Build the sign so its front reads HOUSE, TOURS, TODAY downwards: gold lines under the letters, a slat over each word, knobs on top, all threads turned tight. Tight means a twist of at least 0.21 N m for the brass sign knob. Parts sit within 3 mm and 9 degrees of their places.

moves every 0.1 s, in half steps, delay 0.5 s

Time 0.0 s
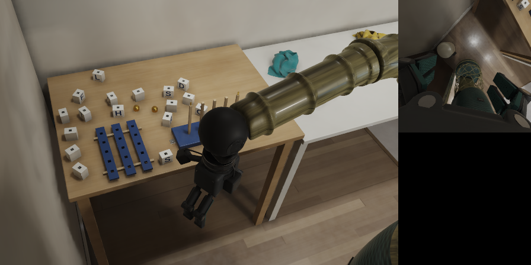C548 R520677358501600500561500579112e626611414

hold
B503500500
B510500500
B519500500
B529500501
B538500501
B546500501
B553500502
B559500502
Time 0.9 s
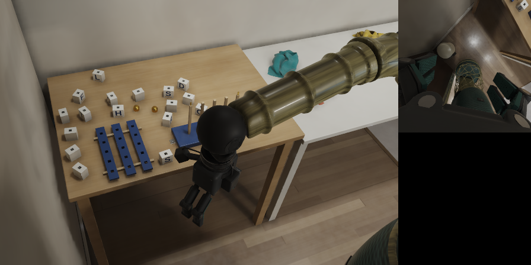C548 R515677362500600500561500579112e622611417

B563500501
B567500502
B568500502
B567500502
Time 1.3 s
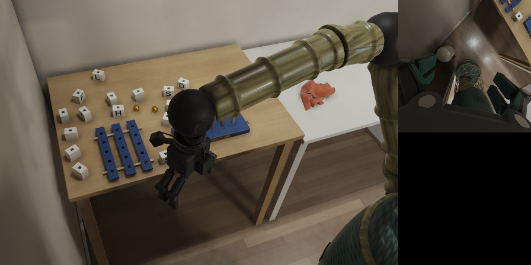C548 R501677372500600500561500579112e607611429

B565500502
B562500502
B558500501
B552500501
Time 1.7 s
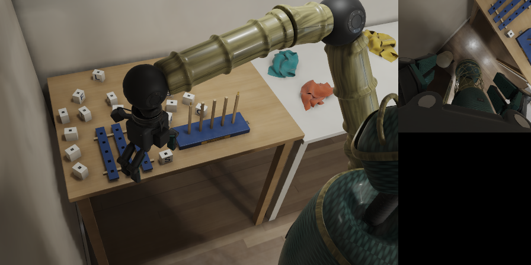C548 R477677390501600500561500579112e583611446

B545500501
B537500501
B528500501
B518500501
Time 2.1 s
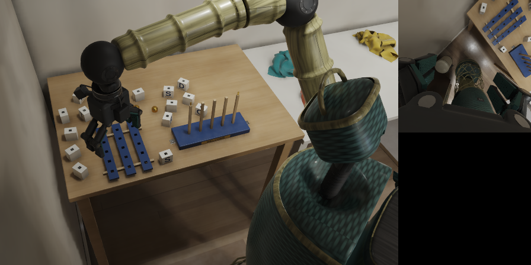C548 R453677408501600500560500580112e561611463

B508500500
hold
hold
hold
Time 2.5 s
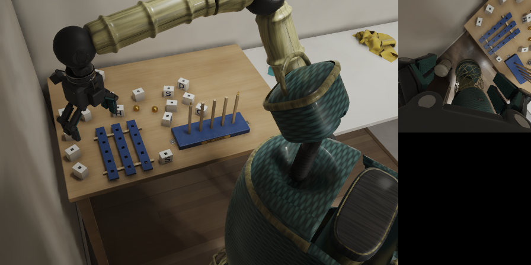C548 R441677416501600500560500580112e547611473

hold
R500500500 E495501
E475504
E447509
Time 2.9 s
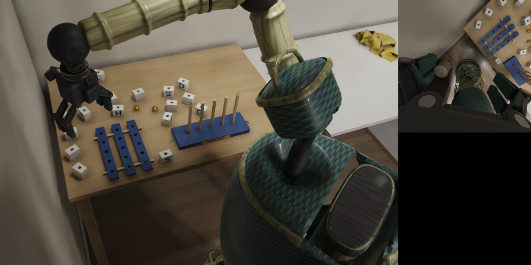C548 R440677416500600500560500580112e546611474

E426513
E425513
E446509
hold
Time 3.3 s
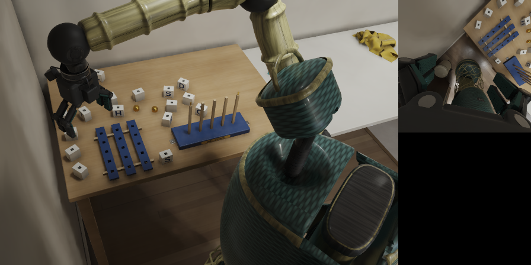C548 R440677417501600500560500580112e546611474

hold
hold
hold
hold
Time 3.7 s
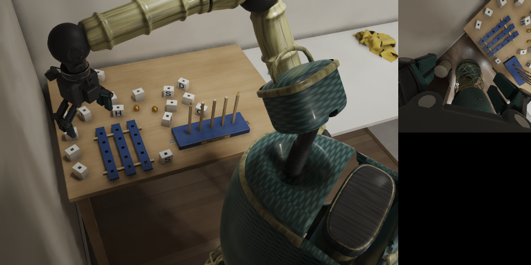C548 R440677417501600500560500580112e546611474

hold
R508506510500500500460
R518514527500498500460
R534526553500498500460
R549538573500498500460e546502566
R559546587500496500477e556508580
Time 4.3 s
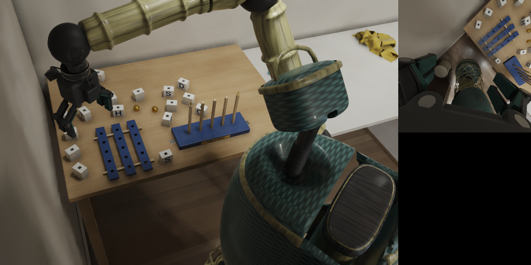C548 R440677417501600500560500580112e546611474

R561552594500496500500e563512581
R563552595500496500500e565514579
R564550593500496500500e566516577
R563552595501496498500e566520573
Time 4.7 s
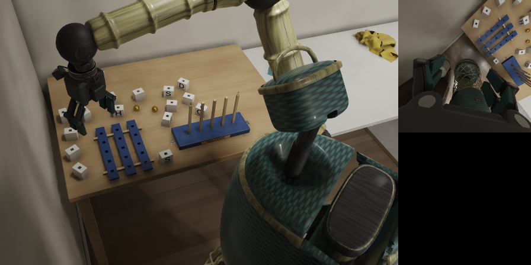C548 R446682425500600500559499580068e553611483

R563552595501496498500e566526570
R561550594501496498500e567530568
R563550595500496500500e571532566
R564550593500496500500e570536563
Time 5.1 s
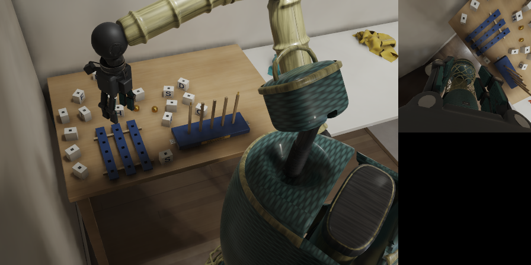C548 R459693445500600500557500582056e567614501

R564550593501496498500e570540561
R561552594503496499500e572544557
R562552597503496499500e573546556
R563550595501496498500e574550551
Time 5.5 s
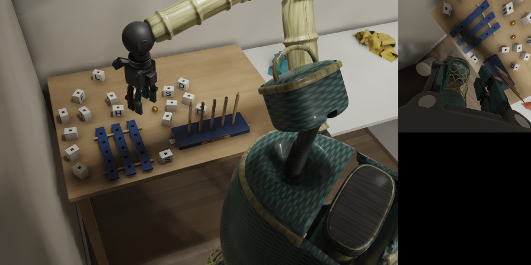C548 R474705467500600500554500584056e583621517

R563552595501496498500e578554549
R562552597503496499500e577560546
R562550597503496499500e578562542
R563550595501496498500e579564538
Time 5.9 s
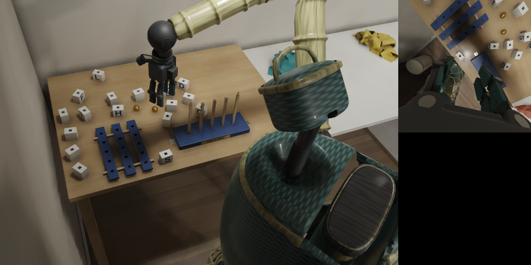C548 R488717488500600500551501586056e600631531

R563552595501496498500e578568532
R562552597503496499500e577572529
R561554594e573572524
R552568580503498499500e556568522
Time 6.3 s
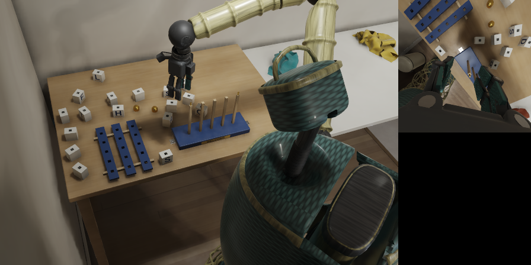C548 R502728509500600499548501587056e618644541

R540586562e535562520
R521594536501498498500e507544517
R507596515e489530516
R501582503e480520515
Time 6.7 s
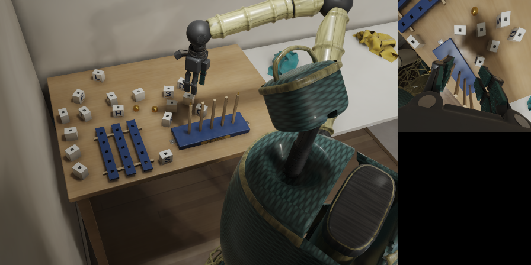C548 R516740530499600499546501589056e635661548

R498562499e482514512
R498540499e487510508
R500524500
R500510500
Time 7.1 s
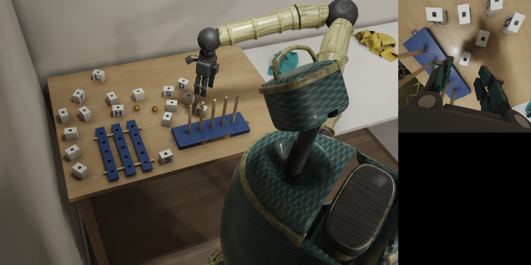C548 R524759541500600499544501590056e639672553

hold
hold
hold
hold
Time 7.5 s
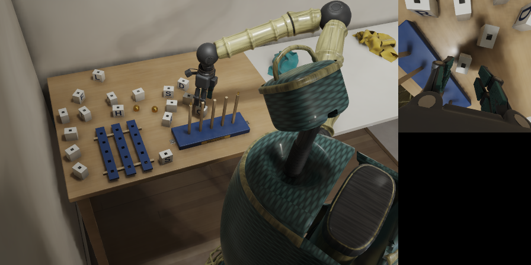C548 R524772541500600500544500590056e636674555

R497498498
hold
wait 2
R499508497
R496518495500498500500
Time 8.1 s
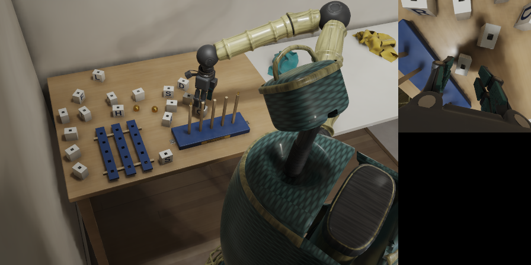C548 R524773541500600500544500590056e636674555

R496528495
R499532494500498500500
R499526497
R498514499
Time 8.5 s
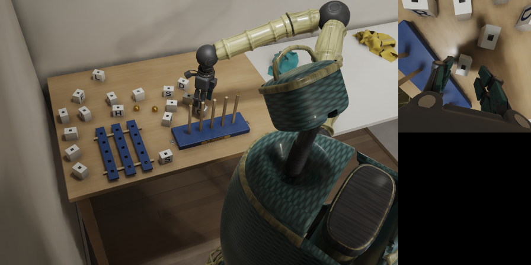C548 R523773541500600500544500590056e635674555

R498506499
R499500497
hold
R500498500500500500465
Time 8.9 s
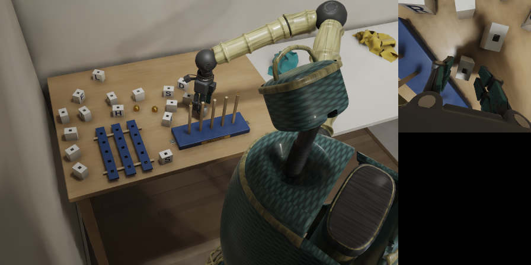C548 R523779540500600500543500590056e633675556

hold
hold
hold
R499500497
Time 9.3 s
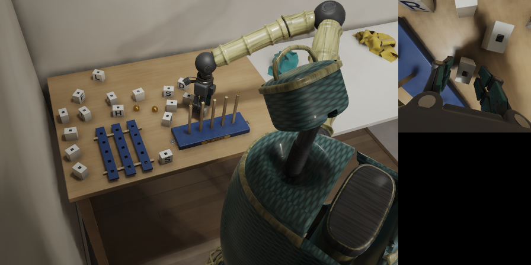C548 R523780540500600500543500590056e632675556

hold
hold
hold
R498484499e506502499
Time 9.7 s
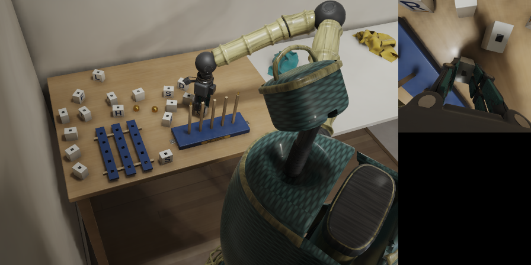C548 R523780540500600500543500590032e632675556

R498466499e512498496
R501436498e518486488
R501410498e524478483
R499390497501498498500e525474481
R498382492501494498500e524470480
R498386472500480500500e515466479
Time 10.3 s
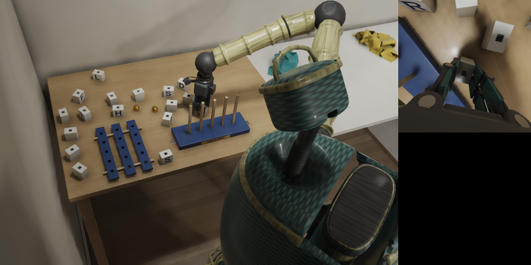C548 R522778540500600500543500590032e634675555

R497394449500464500500e506464480
R496410429501450498500e494466484
R495426416499440497500e487466486
R495438416498440499500e485468487
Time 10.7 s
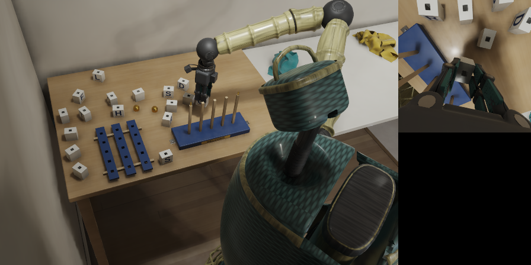C548 R523758540500600500542500591032e639670551

R495446426498446499500e485472490
R497458437500454500500e486478493
R495474451500464500500e486486495
R497502466498476499500e487496501
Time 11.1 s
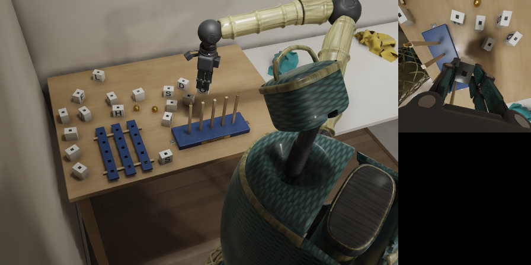C548 R522734525500600501506499600032e639662547

R499526480498484499500
R500530490
R499522497
hold
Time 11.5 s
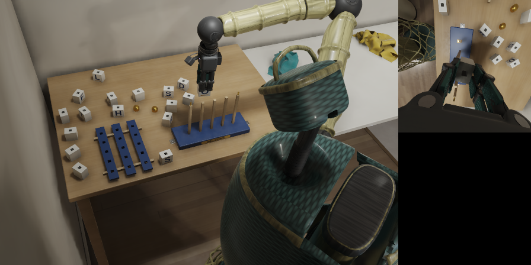C548 R521725513499600501475499597032e636657545

R499502497
hold
hold
hold
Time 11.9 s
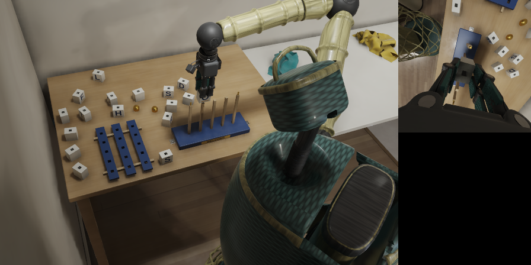C548 R521730509500600500465500594032e635657546

hold
hold
R501502503500498500500
R499506504
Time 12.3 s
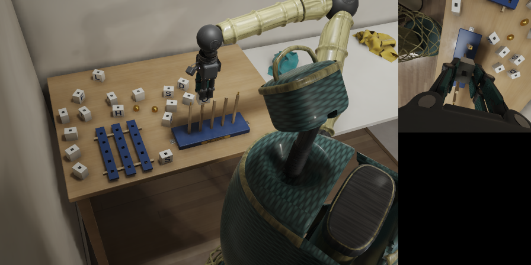C548 R521731509500600500465500594032e634658546

R501512503
R500514500
R498512499
R498508499
hold
R500500500
hold
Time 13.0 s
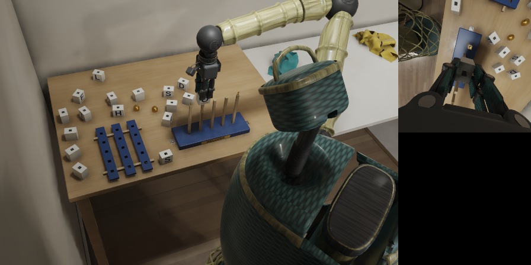C548 R521733510500600500464500593032e634659547

hold
R500514500
R500534500
R498558499e487518515
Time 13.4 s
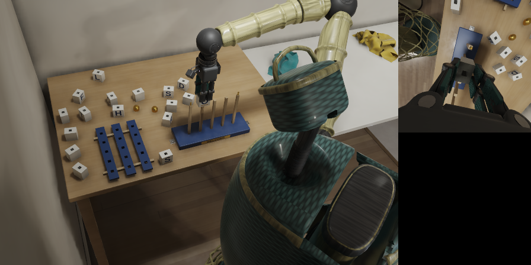C548 R521734510500600500464500593032e634659547

R498578499e482524519
R500588500e479524520
R500582500e479524517
R501570498
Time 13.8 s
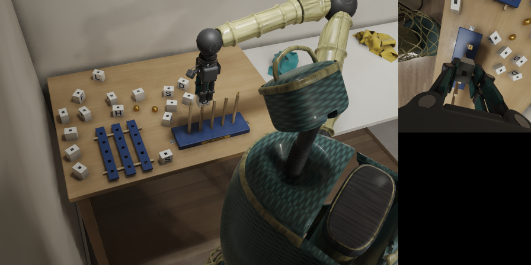C548 R521737510500600500465500593032e634660548

R499556497
R498536499
R500522500500498500524
hold
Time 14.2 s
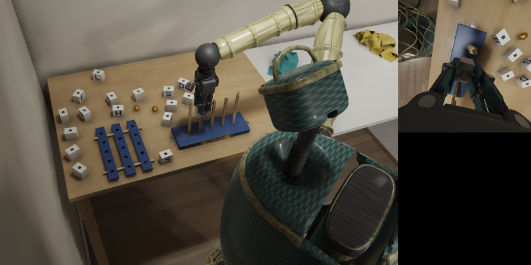C548 R521756510500600500464500593032e629665552

hold
R498500499
hold
hold
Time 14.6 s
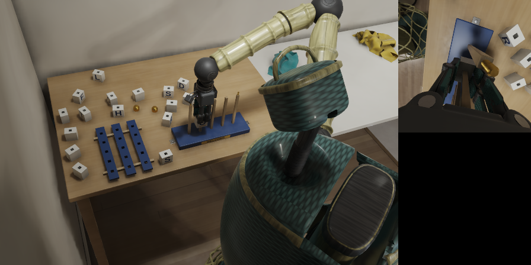C548 R521765510500600500464500593032e625666554

hold
R501484498
R501466498
R499436497e521490490
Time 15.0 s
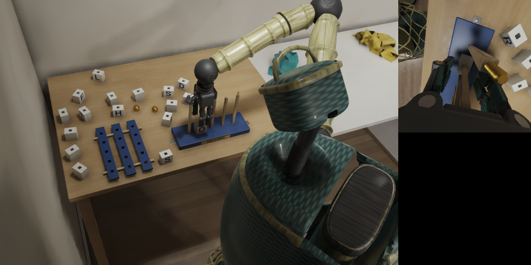C548 R521766510500600500464500593056e625667554

R498412499e526484487
R500402500500502500500e528476481
R499406502e524474480
R495422514500504500500e517482485
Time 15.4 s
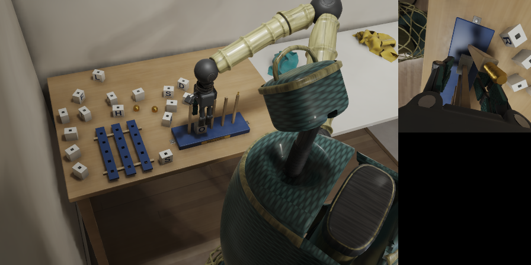C548 R521763510500600500464500593056e627665553

R491446530501510498500e510490492
R484484555499520497500
R478516577498526499500
R473538595500532500500
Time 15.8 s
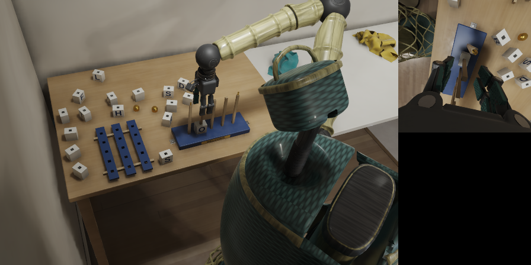C548 R521745510499600500464500593056e633661549

R473548603502534501500e484520516
R471552604502534501500e477520516
R471552604502536501500e474516513
R471552604503536499500e471516514
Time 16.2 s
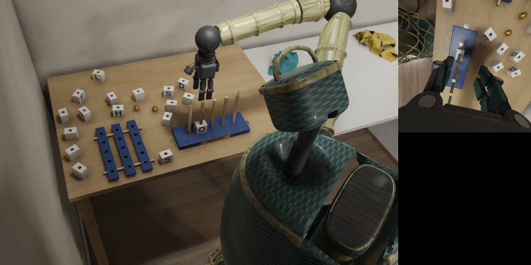C548 R519736519500600500475500597056e634661549

R471552604503536499500e465514515
R471552604502536501500e461514514
R473552603502536501500e459514513
R474548594502532501500e458514512
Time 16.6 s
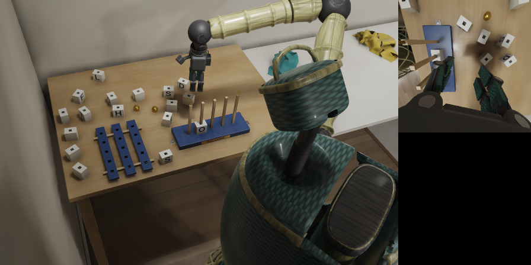C548 R512748544500600499504501600056e629665552

R477542582502528501500e460512511
R482538561503520502500e469512510
R489538541504514501500e477514508
R495530518e484512506
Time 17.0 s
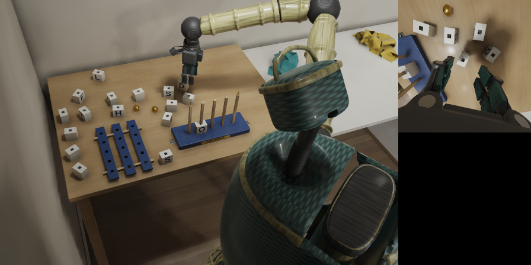C548 R507758564500600499527501596056e621669555

R498520503502502501500
R498510499
hold
hold
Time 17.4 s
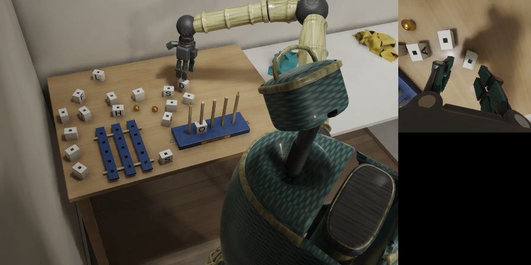C548 R502767581500600499545501589056e613672558

hold
R501510498
R501524498500498500500
R501534498
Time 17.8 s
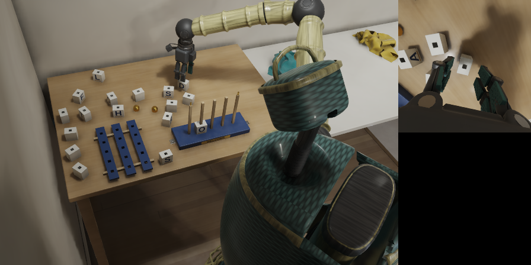C548 R502771582500600500546500589056e612673558

R500536500500498500500
R498530499
R499518497
R501506498
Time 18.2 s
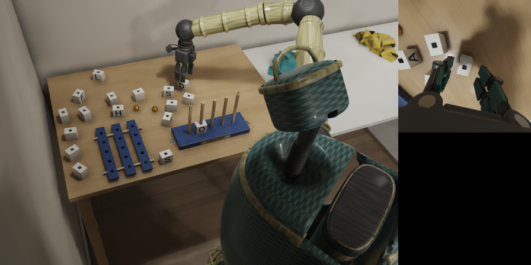C548 R502775582500600500546500589056e612673558

hold
hold
R498500499500498500465
hold
